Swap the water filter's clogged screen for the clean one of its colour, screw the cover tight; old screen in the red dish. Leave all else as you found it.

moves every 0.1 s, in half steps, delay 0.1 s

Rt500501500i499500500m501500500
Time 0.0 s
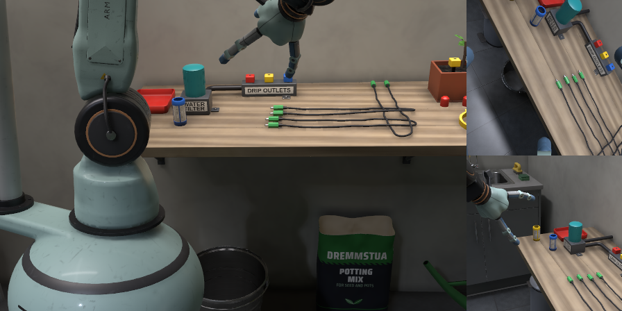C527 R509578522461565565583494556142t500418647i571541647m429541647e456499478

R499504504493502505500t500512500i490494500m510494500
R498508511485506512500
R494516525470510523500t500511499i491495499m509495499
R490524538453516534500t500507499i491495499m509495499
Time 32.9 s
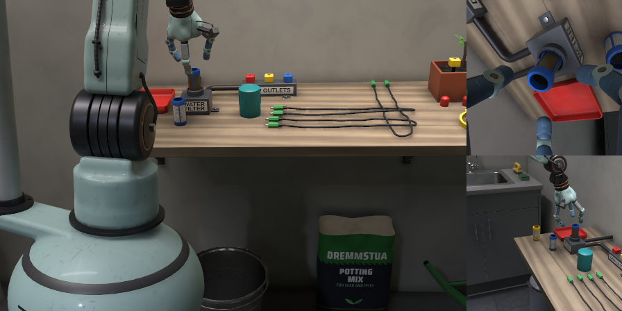C527 R468609601505594534410519460066t500460647i536521647m465520647e457508505

R502546516t500513500i488494500m511493500
R502536512t500513500i488494500m511493500
R502522506t500511500i488493500m511494500
Rt500504499i495497498m505497498
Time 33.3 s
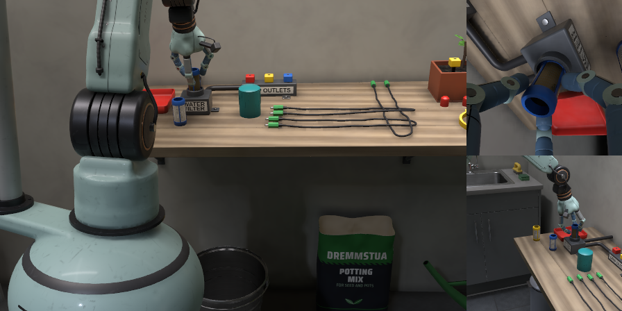C527 R468618605505594533410519460035t500476647i523513647m477513647e457512512

R500502500t500506497i493496496m509495496
Rt500509495i489493493m514493492
hold
Rt500506497i492496497m509496496
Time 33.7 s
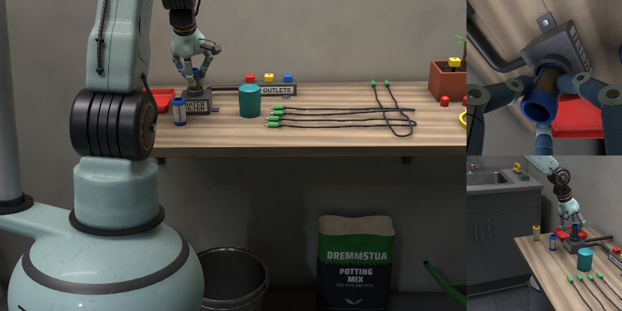C527 R468619605505594534410519460029t500478647i520511646m480511647e458513513

Ri492497497m507496497
Rm507495497
hold
hold
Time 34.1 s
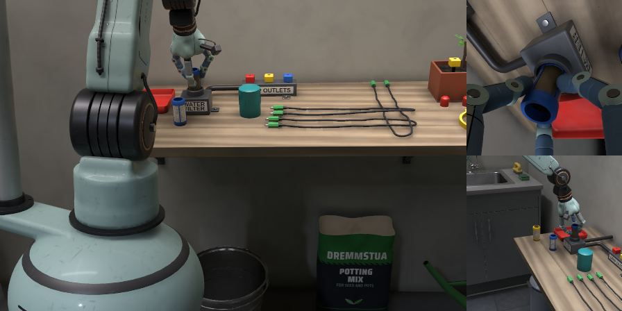C527 R468619605505594534410519460029t500479646i521511646m480511646e458513513

hold
R500496500
R500482500
R498466501
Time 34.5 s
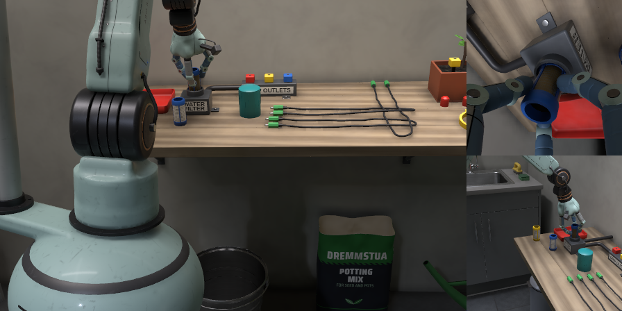C527 R468619605505594533410519460029t500479646i521511646m480511646e458513512

R498462501
R500468500
R501482502
Ri491497497
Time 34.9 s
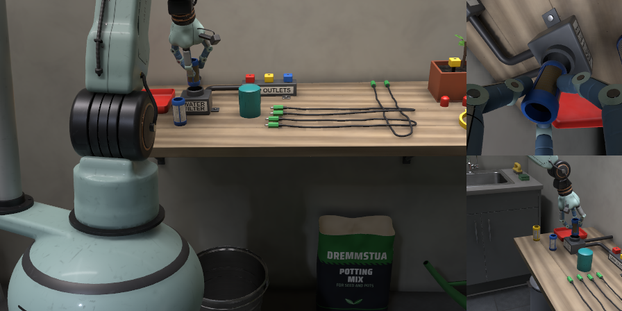C527 R468612605505594534410519460029t500479646i520511646m480511646e457511509

R500500500
hold
R498500501
R486498507500496500500
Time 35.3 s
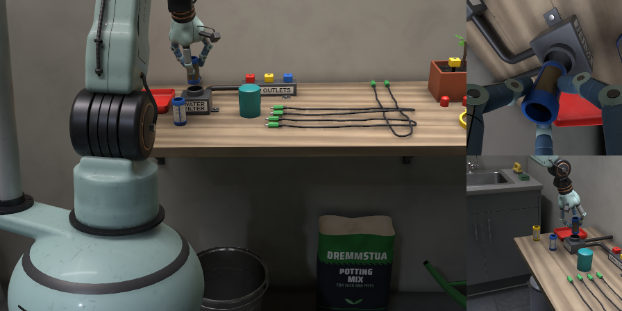C527 R468611605505594534410519460029t500479646i520512646m480511646e457510509

R469498515498492501500
R446498526497486499500
R425498535496482499500
R420498539496482501500
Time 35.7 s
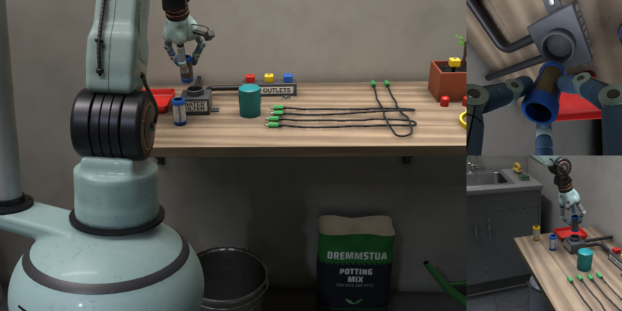C527 R462611608504594533413519455029t500479646i520512646m480511646e455512511

R428504536496482501500
R439518530498484501500
R446536526498486501500
R452554521498488501500
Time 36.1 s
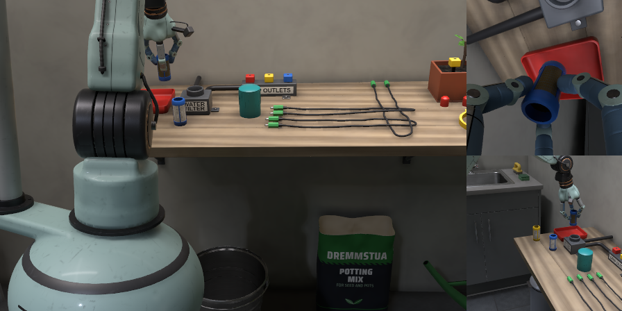C527 R446612616499595530420517443029t500479646i520512646m480511646e451516519

R462564518501490502500
R474562511501494502500
R487554505m509494496
R494542502500498500500
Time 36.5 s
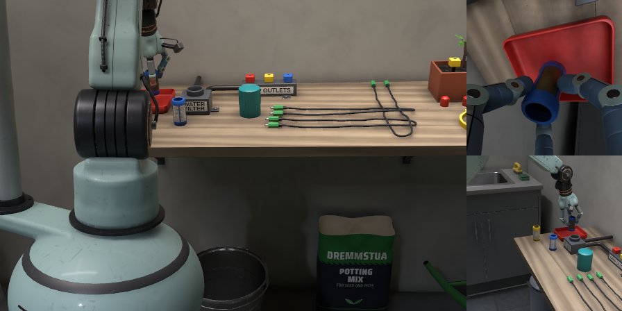C527 R438625619497596529424516437029t500479646i520512646m480511646e448523526

R498528501
R500514500
R502504499
Ri491496496
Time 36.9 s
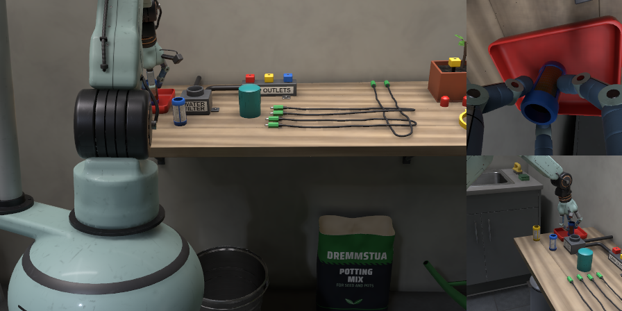C527 R437631620496596529424516437029t500479646i520512646m479511646e448525529

Rt500508497i490496495m511494495
Rt500506498i492496497m509495496
Rt500502499i497499499m503498499
Rt500499500i501501500m499501500
Rt500497500i503502500m497502500
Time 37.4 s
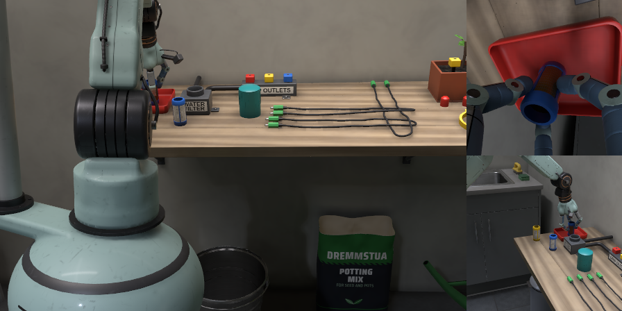C527 R437631620496596529424517437029t500478646i520512646m479511646e448525529

R500498500t500495500i505503500m496503500
R501482496t500482500i516509500m486509499
R502464489t500479501i518510501m484511500
R504444482500502500500i514508500m487509500
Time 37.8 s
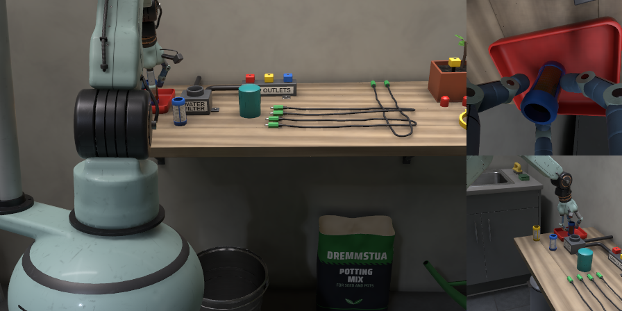C527 R437631620496596529424516437038t500474646i523514646m476513647e448525528

R508430476t500492500i507504500
R513436470500506500500
R516452467501510502500
R521472458499512503500
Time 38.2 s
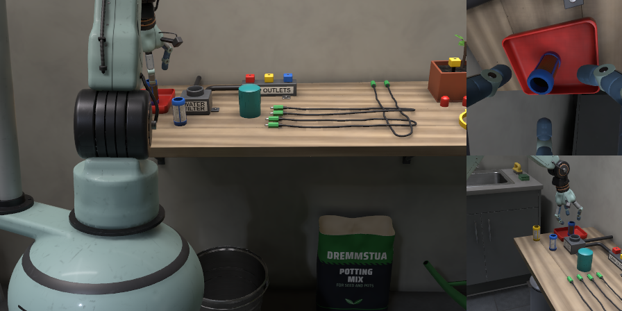C527 R439617614497595530423517439074t500455647i539523646m461523646e449517520

R530486447499516503500
R539494431501520502500
R545498418501524502500
R548504413501526504500
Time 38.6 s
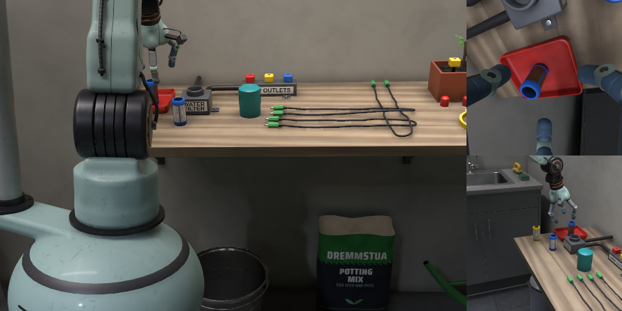C527 R445613603499595530416515448075t500455647i539523646m461523646e452510509

R546508414501524504500
R540512422501522502500
R534514435499518503500
R524512455499514503500
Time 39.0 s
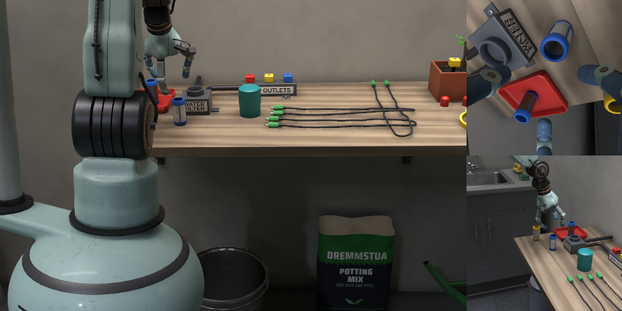C527 R454614586502595532408514463075t500455647i539523646m461523646e454504495

R516506473500508500500
R507502489
hold
hold
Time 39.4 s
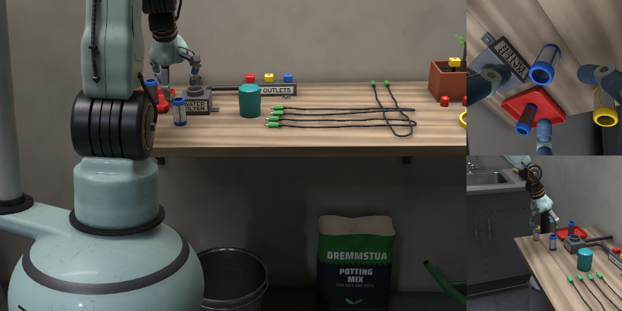C527 R458616578503595532405513471075t500455647i539523646m461523646e454502491

R500500500
R500502500t500506500i495497500m505497500
R501514504t500512500i490494500m510494500
R501526510t500512500i490494500m510494500
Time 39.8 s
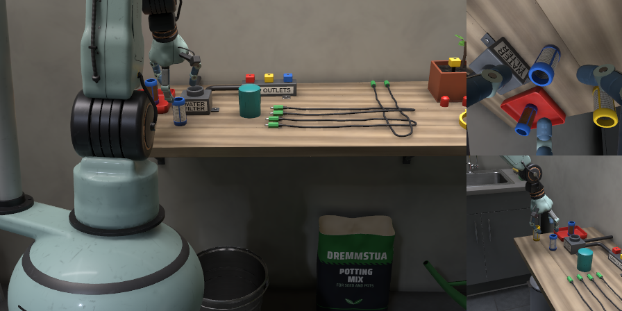C527 R459616578503595532405513471073t500456647i538523646m461522647e454502491

R500536513t500512500i490494500m510494500
R501542515t500512500i490494500m510494500
R501544515t500512500i490494500m510494500
R501544515t500512500i490494500m510494500
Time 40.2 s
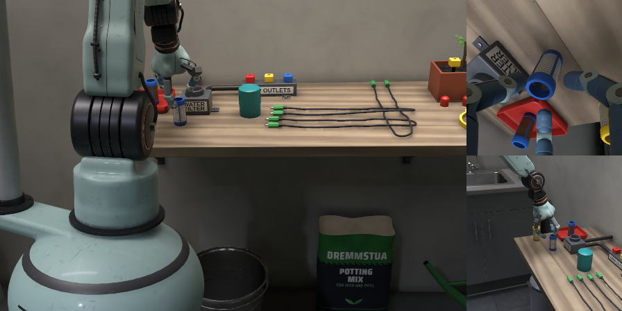C527 R459625581503595532405513471041t500473647i525515647m475515647e455505498

R501536510t500505500i494496500m506496500
R500528506t500499499i496497500m500500499
R501514504t500504498i495497498m506497497
R501506502t500508497i492495496m510495496
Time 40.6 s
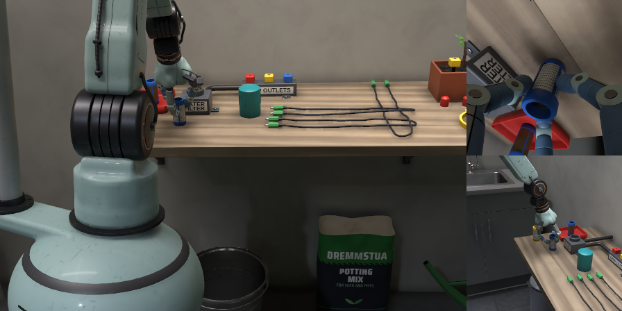C527 R459632583503595532405513471031t500477647i519511647m478512647e455508505

Rt500510497m511495496
Ri493496496
Ri491495496m511494496
Rt500509496i490495495m511492495
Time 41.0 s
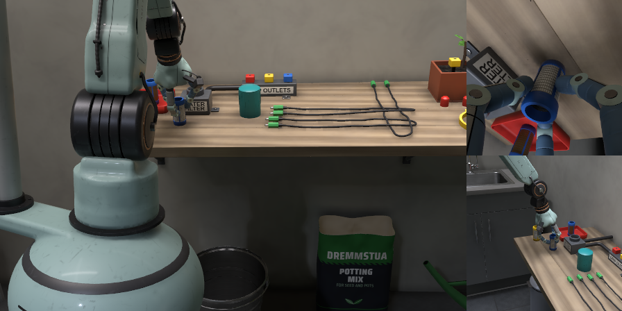C527 R459632583503595532405513471028t500479647i519511646m479513647e455508505

Ri490494495
hold
Rt500509496
R500498500i490494495m512492494
R500490500t500510496
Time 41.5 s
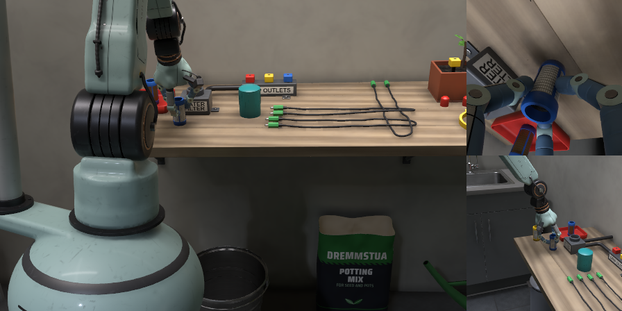C527 R459632583503595532405513471028t500479646i518511646m479512647e455508505

R500480500i489494495
R500470500m512492494
R500462500i489493495
R501468502
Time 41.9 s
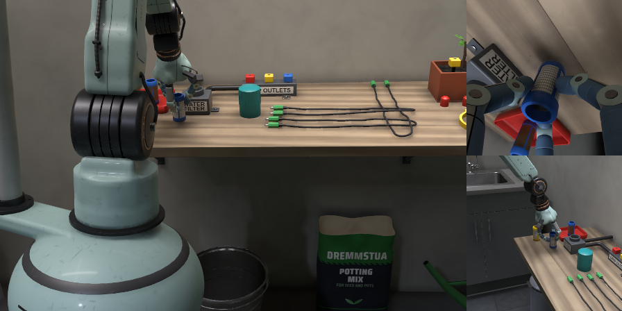C527 R459628583503595532405513471028t500479646i518511646m480512646e455507503

R501480502
hold
R500498500
hold
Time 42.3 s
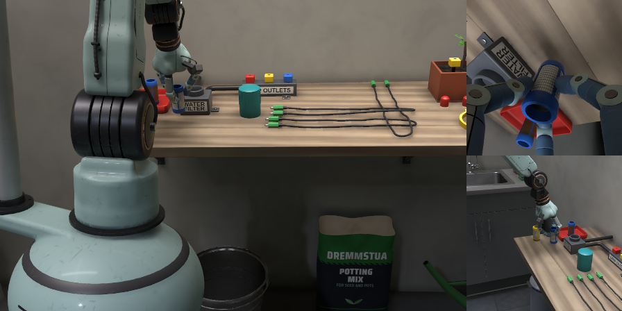C527 R459623583503595532405513471028t500479646i518511646m480512646e455505500

hold
R501484504
R503464508498502501500
R507442513498504501500
R509428518
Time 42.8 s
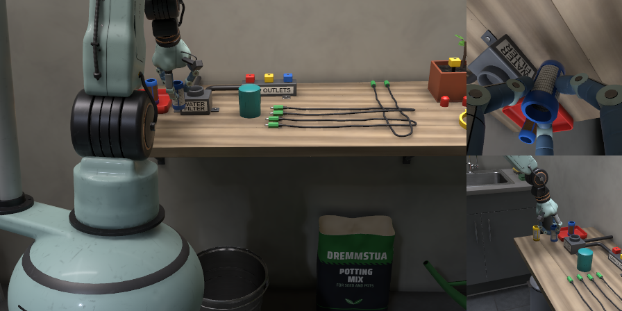C527 R459620584503595531405513471028t500479646i518510646m480512646e455505498

R511434526500504500500
R514452533498506501500
R521472546498508501500
R526488554497510499500
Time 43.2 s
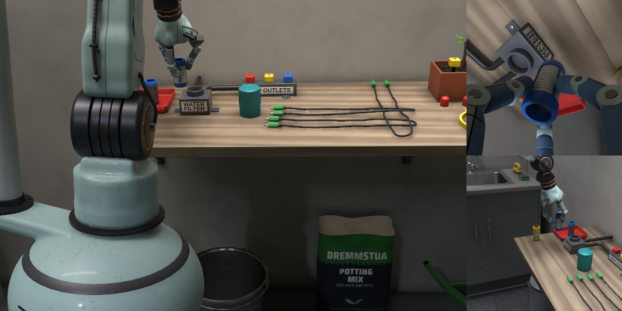C527 R461607588504595531404513474028t500479646i518510646m480512646e455504495

R527502558497510499500
R523510553498510501500
R519518540500508500500
R511526526
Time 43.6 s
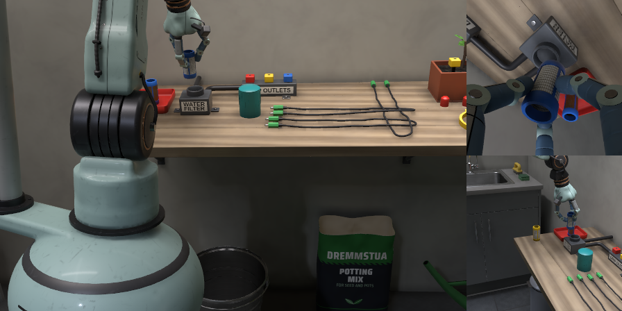C527 R467606601506596528403512481028t500479646i518510646m480512646e456508506

R507526513502502499500
R503524503
R500514500
hold
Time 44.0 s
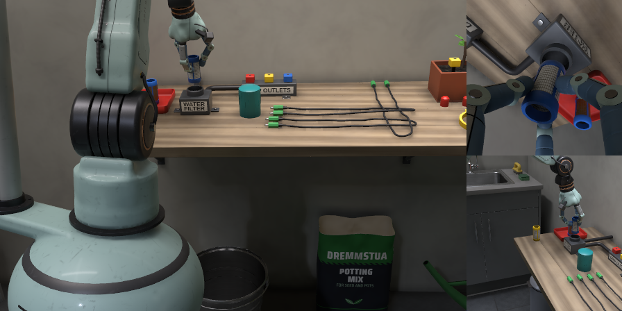C527 R469611604507596528402512483028t500479646i518510646m480512646e457511510

hold
R500500500
Ri488494494m511491495
R500504500
R500510500
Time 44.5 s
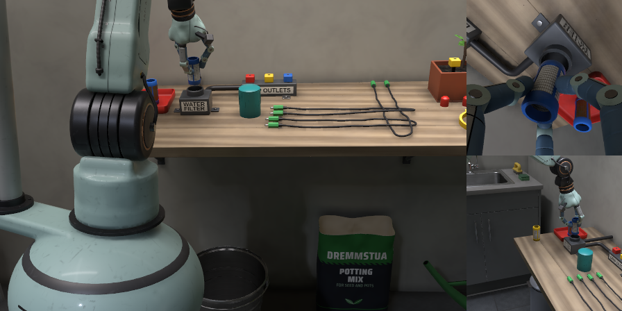C527 R469611604507596528402512483028t500479646i518511646m480512646e457511511

R501512502
R501512502
R500510500
R499512498
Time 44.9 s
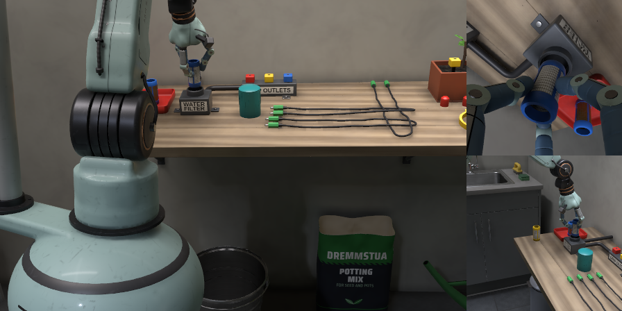C527 R469614605507596529402512483028t500479646i518511646m479512647e457512512

R500512500
R498512501i490493495m513492495
R500512500
R500512500
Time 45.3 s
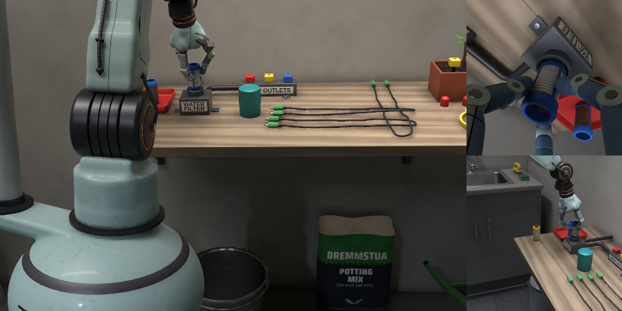C527 R469616605507596528402512483028t500479646i518511646m479512647e457513513

R500512500
R500512500
R500510500
R500508500
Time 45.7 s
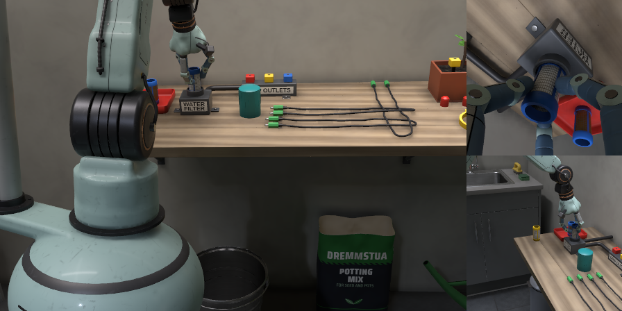C527 R469619605507596528402512483028t500479646i518511646m479512647e457514514

hold
R500500500
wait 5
R500500500t500507497i493495497m508495496
R500498500t500502499i498499499m502499499
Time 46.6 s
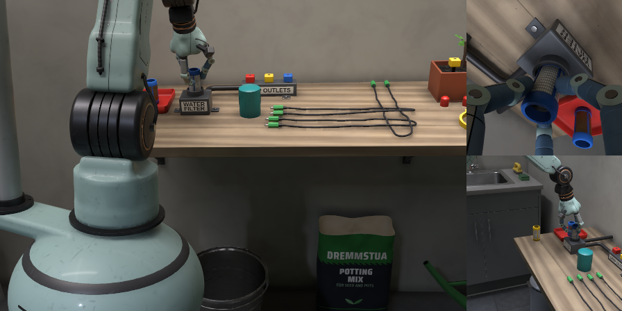C527 R469619604507596529402512483028t500479646i518511646m479512647e457514514

Rt500498500i501501500m499501500
R500496500t500496500i503502500m497501500
R498480494t500493500i506503500m495503500
R498462488500498500500t500480500i517509500m484509499
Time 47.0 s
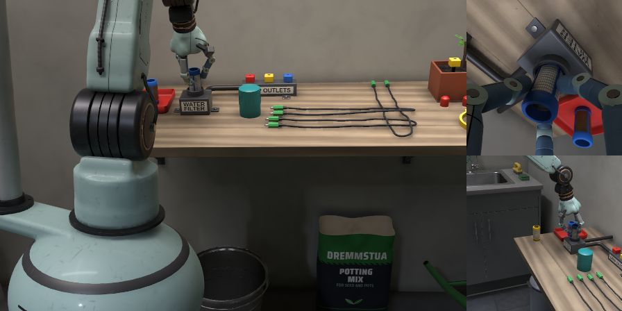C527 R469618604507596528402512483033t500476647i520512646m477513647e457513514

R501446485498496501500t500472500i525514500m476514499
R510438486496494499500t500470500i527515501m475514500
R524446489493490498500i519511500
R535462492490484497500
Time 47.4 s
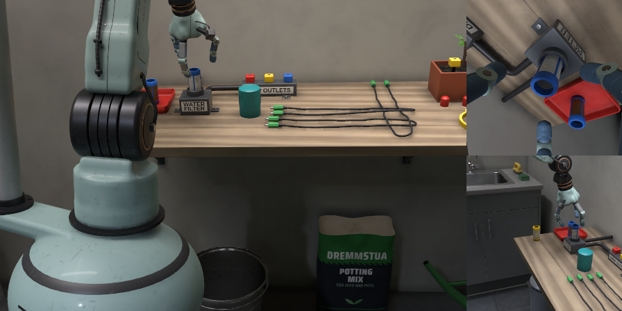C527 R470607601507596527403512480091t500446647i545526647m454527647e457510508

R550480493487478498500
R563494492484474497500
R573502491482470498500
R574506488482468498500
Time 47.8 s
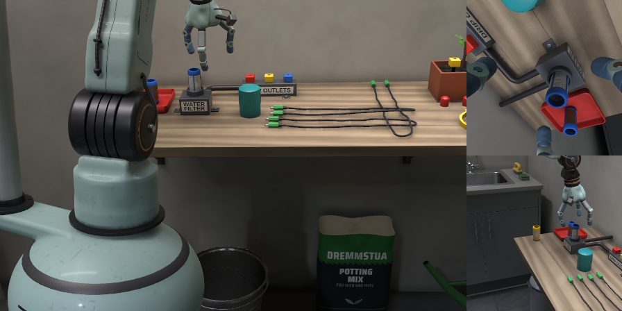C527 R482603599504598518408511462103t500440647i552530647m448530647e460511509

R574518488483468500500
R573530489483470500500
R569542490485472501500
R559544492487474500500
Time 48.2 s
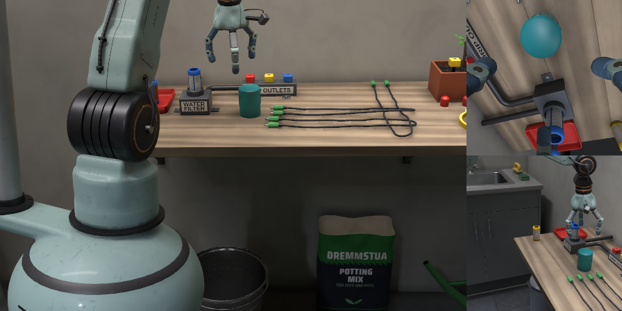C527 R497607596501600506420504441103t500440647i552530647m448530647e467517515

R542536493490480501500
R526522495494488500500
R512510498
hold
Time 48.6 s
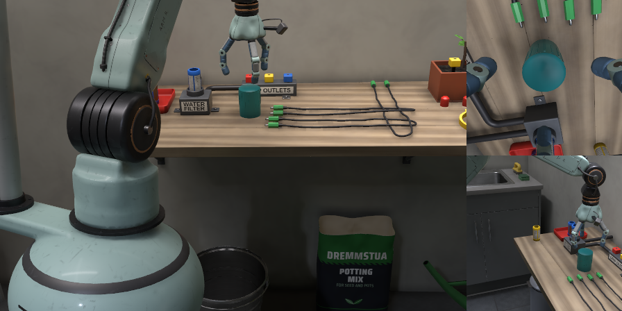C527 R505614595500600499428499431103t500440647i552530647m448530647e472523521

hold
hold
R500500500
R500508500t500514500i490494500m509495500
R500522500
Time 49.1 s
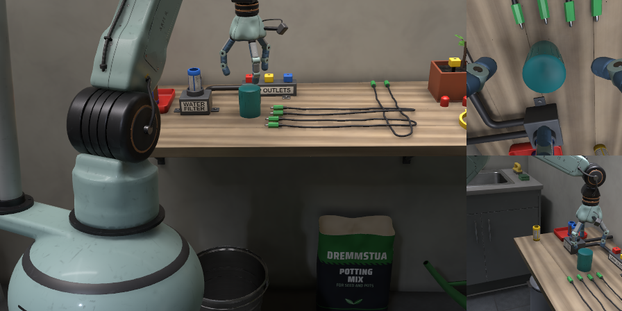C527 R505614595500600500428500431103t500440647i552530647m448530647e472523521

R498536501i490494500m509495500
R498546501i490494500m510494500
R498550501t500504500i489494500m510494500
R500550500t500511500i489494500m510494500
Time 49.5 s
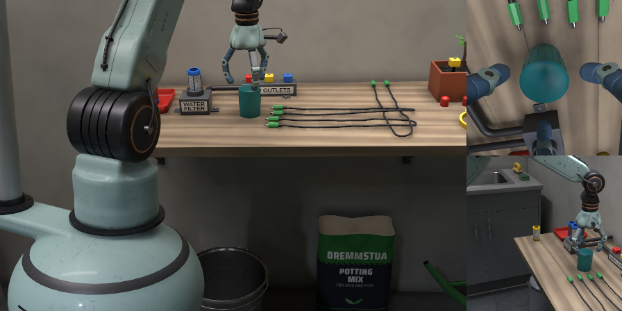C527 R505621595500600500428500431078t500454647i541523647m458524647e473525523

R500544500t500512500i489494500m511494500
R500536500t500512500i495497500m505497500
R500520500t500506500i495497500m505497500
R500510500t500506498i492496497m508495497
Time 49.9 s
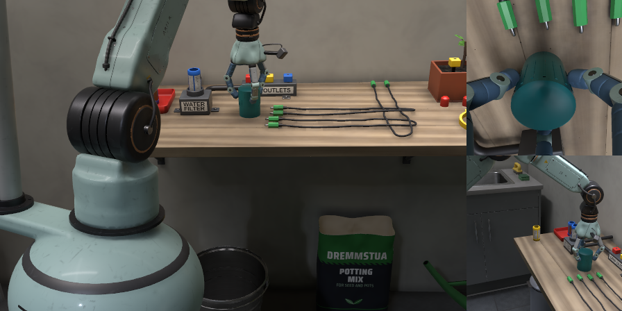C527 R505630595500600500428500431055t500464647i530517647m469518647e474528526

Rt500517494i478487491m523487491
Rt500527488i466481481m534480481
Rt500530487i464479479m536479479
Rt500529487i465480479
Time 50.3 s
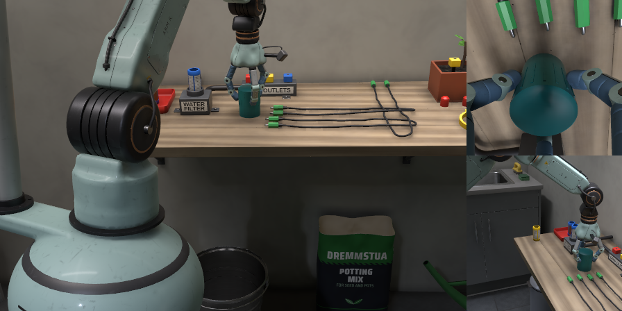C527 R505631595500600500428500431051t500466646i528516646m471517646e475528526

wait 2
R497492499t500528488
R497474499
R491448503500496500500
R479424507500492500500
